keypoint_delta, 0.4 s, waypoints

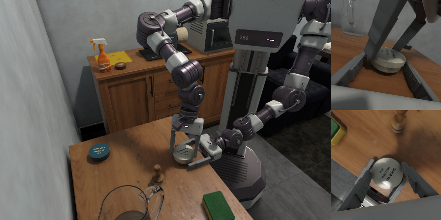R 61 600 557, -10 93 -34, -95 0 30, 79. L 64 627 564, -91 0 -42, -42 0 91, 94. Camera 642, -1 58 81, 100 1 0

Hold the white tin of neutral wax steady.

R500500500491499503508499498 L501500501512500471487500527
